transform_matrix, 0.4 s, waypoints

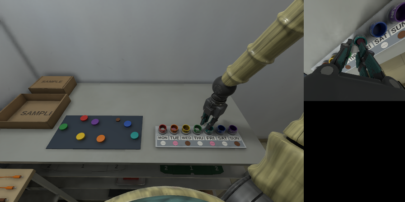R 415 -478 80, 0 2 -100, -99 -17 -1, 21. Base. Head -24 42. Camera 126 -35 638, 67 -30 -67, -41 -91 0
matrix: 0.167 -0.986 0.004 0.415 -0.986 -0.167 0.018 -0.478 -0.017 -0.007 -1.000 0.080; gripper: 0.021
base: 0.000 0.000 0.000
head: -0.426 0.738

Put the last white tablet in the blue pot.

matrix: 0.249 -0.969 -0.002 0.381 -0.969 -0.249 0.009 -0.543 -0.009 -0.001 -1.000 0.076; gripper: 0.017
head: -0.423 0.738
